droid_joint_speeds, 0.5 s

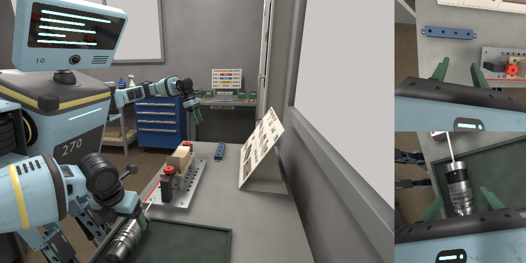R joints 102 65 -88 122 -86 69 -35, 411 -231 81, 2 34 -94, 100 -2 1, 88. L joints 116 84 -85 112 -93 78 19, 472 446 190, 37 -7 -93, -17 -99 0, 52. Torso joints 451. Base. Camera 714 -667 508, -21 93 -32, 98 21 -2

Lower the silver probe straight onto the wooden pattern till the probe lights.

[-0.17, -0.12, -0.14, -0.07, -0.22, -0.20, 0.03, 0.20, -0.01, 0.00, -0.01, 0.00, 0.00, -0.01, 0.00, 0.53, 0.002, 0.000, 0.000, 0.000]
